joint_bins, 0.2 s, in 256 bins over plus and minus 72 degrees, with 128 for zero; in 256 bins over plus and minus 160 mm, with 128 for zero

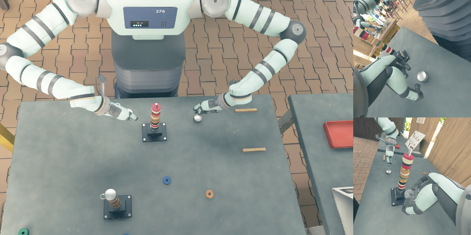R joints 63 66 -53 117 116 -60 29, 423 -91 178, -36 29 -89, 62 78 0, 16, tips 14 19 91, 14 58 92, 5 37 53. L joints 59 82 -71 120 122 -49 -42, 382 214 70, 0 0 -100, -1 100 0, 28, tips 13 -12 90, 13 -68 91, 5 -37 62. Torso joints 212. Base. Camera 899 -54 1142, -42 13 -90, 9 99 10

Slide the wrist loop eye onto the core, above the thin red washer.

137 131 126 134 117 131 155 4 128 128 128 128 128 128 128 128 129 128 128 128 128 128 128 128 90 128 128 128 128 128 128 128 128 128 128 128 128 128
